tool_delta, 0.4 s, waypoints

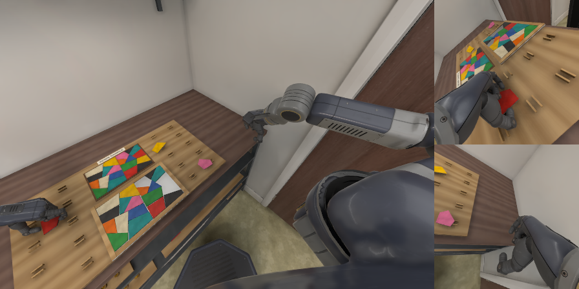R 130 401 393, 0 100 0, -33 0 94, 32, tips 15 14 109, 16 79 109, 6 44 74, -10 40 66, -22 39 60. L -573 564 115, 6 99 -10, -85 0 -53, 32, tips 16 -15 108, 16 -80 109, 6 -44 74, -10 -41 66, -21 -39 59. Base. Camera 1414, 0 76 65, 100 0 0

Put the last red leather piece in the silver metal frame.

R500500500500500500501t500500500i500500500m500500500r500500500l500500500 L500500501500500500493t501495498i501506498m500500499r500500499l500500499 B500500500
